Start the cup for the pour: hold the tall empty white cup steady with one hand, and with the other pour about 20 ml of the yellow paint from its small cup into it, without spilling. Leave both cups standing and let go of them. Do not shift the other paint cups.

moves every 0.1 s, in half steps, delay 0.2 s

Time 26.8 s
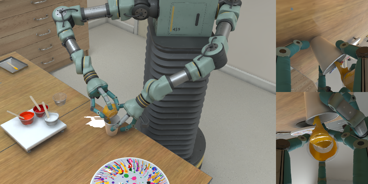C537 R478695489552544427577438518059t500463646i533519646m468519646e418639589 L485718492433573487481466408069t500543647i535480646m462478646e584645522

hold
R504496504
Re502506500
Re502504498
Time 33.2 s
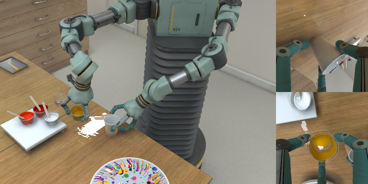C537 R440695482481598511596516525059t500464646i533519646m468518646e435632544 L485719492433573487481466408070t500543647i535480647m462477647e584645523

R399502497500468502500 Lt500504500i504498500m497499500
R401502497500468502500i494496499m506498499 L503492506t500505500i505497500m496498500
R401502495498468500500 L502488504t500511500i512493500m490495500
R403506497498470500500 L504486504t500511500i512493500
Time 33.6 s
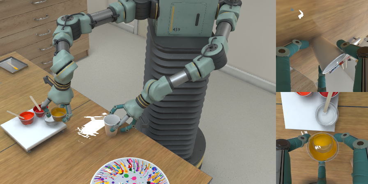C537 R420696481479597507588516544059t500464646i533519646m468519646e432631547 L485718492433573487481466408079t500548647i539478647m458475647e584645522

R409512496498472502500 L504486504
R433526497500478502500 L509488505i504497500
R459542497500486502500 L513488507
R482546498 L525484509
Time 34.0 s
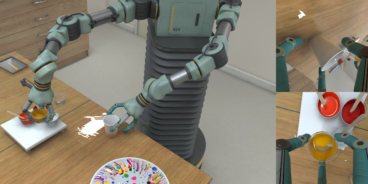C537 R404700480478598503580516558059t500464646i533519646m468519646e432633547 L485716492433573487481466408099t500558647i550472647m451471647e585643522

R494542499 L538478512
R500532502498500500500 L558470516e554466478
R502528504 L575464520e574464476
R502524504 L589460522
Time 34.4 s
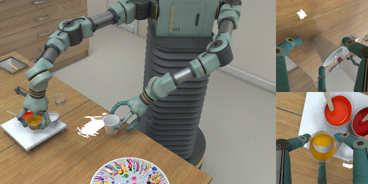C537 R402708479478597503579516559059t500464646i533519646m468519646e434637545 L491713493433573487481466408099t500558647i550471647m450471647e591637519

R504520502 L593460524
R504514504 L591464524
R502508504 L583468521
R502502504 L562474517
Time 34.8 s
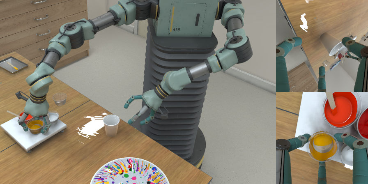C537 R402713479478597502579517559059t500464646i533519646m468519646e435640544 L510706496433573486481465408099t500558647i550471647m450471647e609630515

Rt500503500i495497499m504497499 L542482513
Rt500501500i498499500m501499500 L519490510500502498500
Rt500499500i501501500m499500500
Rt500498500i502501500m498502500
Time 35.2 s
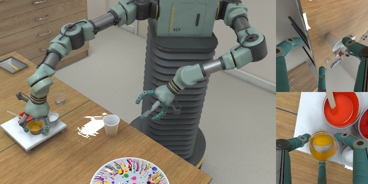C537 R402713479478597502579517559060t500463646i534519646m467519647e435640544 L517703498433573487481466408099t500558647i550471647m450471647e619628515

Rt500497500i503502500m497502500
Rt500496500i504502500m496503500 L502498504
Rt500491500i507504500m493504500
hold
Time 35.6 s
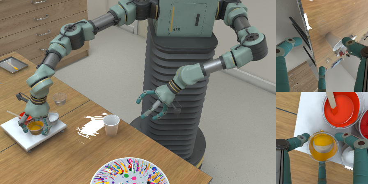C537 R402714479478597502579517559066t500460646i536521646m465521647e435640544 L516703498433573487480466408099t500558647i550471647m450471647e618628515

Rm495502500 L502498504
Rt500498500
hold
hold
